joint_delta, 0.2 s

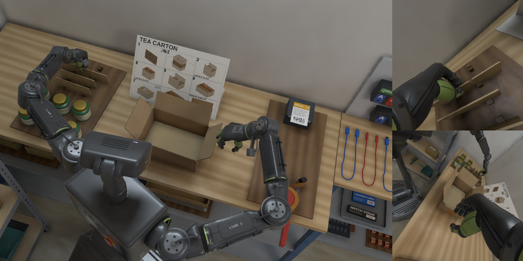R joints 98 34 -90 80 130 -79 -65, 481 -86 242, -1 0 -100, -33 94 0, 30, tips 15 24 124, 21 69 125, 4 69 125, -12 70 121, -28 72 109. L joints 83 85 -105 56 110 -36 -14, 424 718 72, -1 0 -100, -93 -37 1, 0, tips 15 -37 125, 24 -53 126, 6 -53 126, -10 -40 66, -22 -39 60. Torso joints 430. Base. Camera -219 -421 1582, 43 30 -85, 66 -75 7

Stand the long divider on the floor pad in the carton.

R500501500501500500500500t500500500i500500501m500499500 L523511515512465471517499t501487495i498506497m499507496r500500497l501500497 B500500500
